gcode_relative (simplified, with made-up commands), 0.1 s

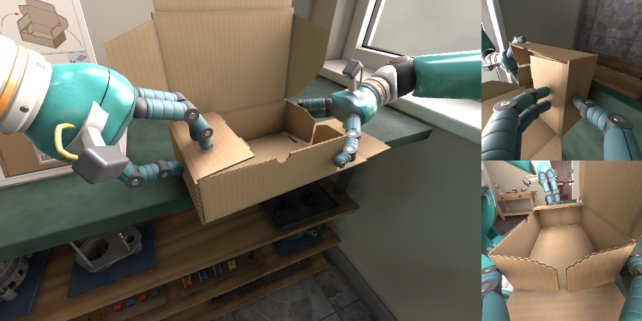R 426 -285 833, 0 95 -31, 100 -2 -4, 126, tips 0 -85 137, 12 86 138, -12 86 138. L 413 -76 875, 20 -70 -69, 0 70 -71, 33, tips 0 25 145, 12 -25 147, -12 -24 146. Base. Head -27 38. Camera 185 -39 1035, 70 -36 -62, -45 -89 0

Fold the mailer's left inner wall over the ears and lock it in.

T1 G91 G1 X-0.1 Y-0.1 Z-1.6 A0.0 B-0.9 C0.2 S126.1
T2 G91 G1 X0.0 Y0.0 Z0.0 A0.0 B0.0 C0.0 S31.0
